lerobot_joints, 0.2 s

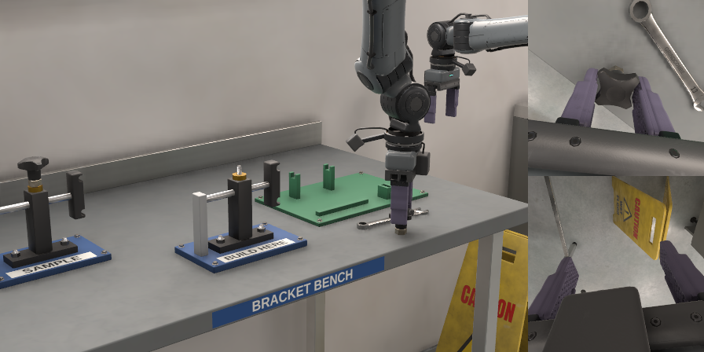R joints 23 4 9 62 1 -86 -10, 553 -335 57, 0 0 -100, 0 -100 0, 94. L joints 36 71 -95 114 -39 -35 -38, 212 349 39, 0 0 -100, 43 -90 0, 40. Torso joints 661. Base. Camera -630 1628 557, 65 -70 -28, -74 -68 -1
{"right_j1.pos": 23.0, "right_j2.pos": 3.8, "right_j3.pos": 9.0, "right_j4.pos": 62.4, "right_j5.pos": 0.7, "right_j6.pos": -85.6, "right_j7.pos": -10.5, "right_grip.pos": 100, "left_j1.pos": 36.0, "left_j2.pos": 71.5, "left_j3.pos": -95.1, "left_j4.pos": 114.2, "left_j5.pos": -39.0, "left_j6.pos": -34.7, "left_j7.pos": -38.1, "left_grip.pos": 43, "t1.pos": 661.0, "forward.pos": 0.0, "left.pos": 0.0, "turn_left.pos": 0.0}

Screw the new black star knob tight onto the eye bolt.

{"right_j1.pos": 22.9, "right_j2.pos": 3.8, "right_j3.pos": 9.0, "right_j4.pos": 62.4, "right_j5.pos": 0.7, "right_j6.pos": -85.6, "right_j7.pos": -10.5, "right_grip.pos": 100, "left_j1.pos": 36.0, "left_j2.pos": 71.5, "left_j3.pos": -95.1, "left_j4.pos": 114.2, "left_j5.pos": -39.0, "left_j6.pos": -34.7, "left_j7.pos": -38.1, "left_grip.pos": 32, "t1.pos": 661.0, "forward.pos": 0.0, "left.pos": 0.0, "turn_left.pos": 0.0}
